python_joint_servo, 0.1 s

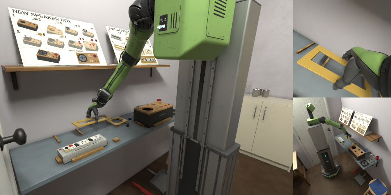R joints -45 55 63 -17 123, 124 -671 857, 14 3 -99, 20 -98 0, 85, tips 15 -2 125, 23 98 125, 6 98 125, -10 43 56. Torso joints 893. Base. Camera 437 304 1271, -61 -76 -25, -78 62 3
arm.servo_j([-0.790, 0.968, 1.103, -0.291, 2.145])
arm.gripper.move(0.085)
arm.move_thumb(0.015, -0.002, 0.125)
arm.move_index(0.023, 0.098, 0.125)
arm.move_middle(0.006, 0.098, 0.125)
arm.move_ring(-0.010, 0.043, 0.056)
torso.move(0.893)
base.move(0.000, 0.000, 0.000)

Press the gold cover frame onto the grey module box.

arm.servo_j([-0.745, 0.938, 1.058, -0.272, 2.098])
arm.gripper.move(0.070)
arm.move_thumb(0.017, 0.048, 0.119)
arm.move_index(0.022, 0.071, 0.126)
arm.move_middle(0.005, 0.072, 0.122)
torso.move(0.918)
